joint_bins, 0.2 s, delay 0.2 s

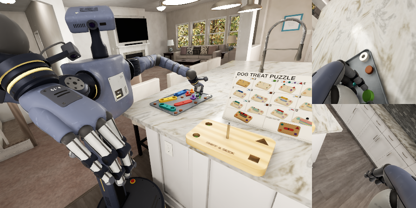R joints 45 125 -30 123 112 -57 14, 366 -439 1233, 0 0 -100, 100 0 0, 96, tips 15 -12 123, 21 106 124, 4 106 125, -13 107 122, -28 104 102. L joints 92 86 -111 107 46 -76 101, 448 552 963, 0 0 -100, -38 -93 0, 11, tips 15 -28 125, 16 -63 126, 7 -43 70, -9 -40 62, -22 -39 56. Torso joints 761. Base. Camera 540 -584 1409, -35 85 -40, 94 34 -9

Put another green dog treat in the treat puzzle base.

128 129 128 128 129 128 128 255 128 128 128 128 128 128 128 128 128 128 128 128 128 128 128 153 114 109 140 133 122 130 0 128 128 128 128 128 128 128 128 128 128 128 128 128 128 128 128 128 128 128
